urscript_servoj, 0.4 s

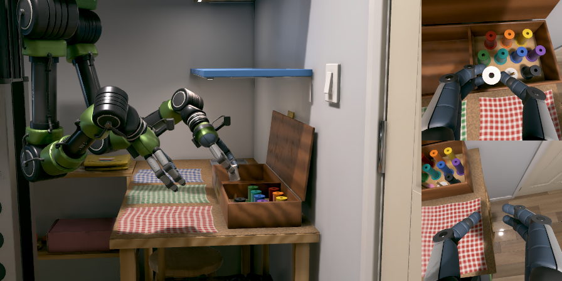R joints 49 -13 136 61 -115 63, 394 -359 145, 61 -4 -79, -8 -100 -1, 38, tips 0 -29 146, 12 27 146, -12 27 147. L joints -34 10 108 25 -71 102, 551 -111 123, 59 -11 -80, -19 -98 0, 21, tips 0 20 145, 12 -18 147, -12 -18 146. Torso joints 578. Base. Camera 383 -1587 410, 7 99 -14, 100 -8 -1
servoj([0.8616, -0.2240, 2.3709, 1.0652, -2.0130, 1.1031]) # right
rq_move(178) # right
set_thumb([0.000, -0.029, 0.146]) # right
set_index([0.012, 0.027, 0.146]) # right
set_middle([-0.012, 0.027, 0.147]) # right
servoj([-0.5945, 0.1727, 1.8774, 0.4414, -1.2462, 1.7720]) # left
rq_move(213) # left
set_thumb([0.000, 0.020, 0.145]) # left
set_index([0.012, -0.018, 0.147]) # left
set_middle([-0.012, -0.018, 0.146]) # left
set_torso([0.578])
set_base([0.000, 0.000, 0.0000])

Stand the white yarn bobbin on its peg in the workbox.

servoj([-0.6844, 0.2831, 1.7205, 0.4354, -1.2134, 1.8036]) # left
rq_move(243) # left
set_thumb([0.000, 0.010, 0.142]) # left
set_index([0.012, -0.010, 0.144]) # left
set_middle([-0.012, -0.011, 0.144]) # left
set_base([0.000, 0.000, -0.0002])
